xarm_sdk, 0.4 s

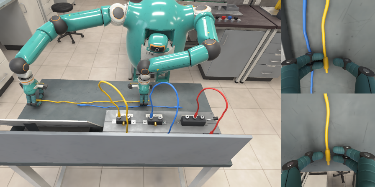R 414 -637 3, -1 0 -100, 100 1 -1, 21, tips 0 -20 130, 12 19 131, -12 18 131. L 385 -79 0, -1 3 -100, -100 -2 0, 20, tips 0 19 129, 12 -18 131, -12 -18 130. Base. Camera 1023 -128 704, -70 3 -71, 0 100 5
right.set_servo_cartesian([414.0, -636.8, 2.8, -179.3, -0.1, 90.5])
right.set_gripper_position(141)
right.move_thumb(0.0, -19.7, 129.7)
right.move_index(11.5, 18.6, 130.8)
right.move_middle(-11.5, 18.1, 130.5)
left.set_servo_cartesian([385.2, -79.4, -0.3, 179.7, 1.5, -88.7])
left.set_gripper_position(137)
left.move_thumb(0.0, 19.2, 129.1)
left.move_index(11.5, -18.0, 130.6)
left.move_middle(-11.5, -18.3, 130.5)
base.move(0.0, 0.0, 0.0)

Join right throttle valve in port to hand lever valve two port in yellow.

right.set_servo_cartesian([413.9, -637.0, -0.1, -179.3, -0.1, 90.5])
right.set_gripper_position(143)
right.move_thumb(0.0, -20.5, 130.2)
right.move_index(11.5, 18.5, 130.9)
right.move_middle(-11.5, 18.6, 130.5)
left.set_servo_cartesian([384.2, -79.3, -2.2, 179.6, 1.5, -88.7])
left.set_gripper_position(136)
left.move_thumb(0.0, 20.0, 129.7)
left.move_index(11.5, -18.5, 130.8)
left.move_middle(-11.5, -19.2, 131.1)
base.move(-0.2, 0.2, 0.0)
